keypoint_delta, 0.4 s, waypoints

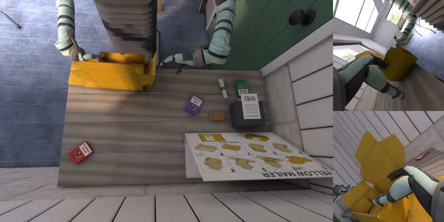R -230 667 344, 100 0 -2, -2 -14 -99, 66, tips 20 1 105, 18 79 106, 5 81 105. L 63 642 318, -47 85 -22, 88 47 -8, 77, tips 13 5 104, 17 -83 105, 3 -84 105. Base. Camera 1500, 7 98 20, 100 -7 0

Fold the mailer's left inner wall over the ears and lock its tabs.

R500504500499499496499500505t493501500i500498500m499499500 L499500500506503500497499500t500499500m500500500 B500500500
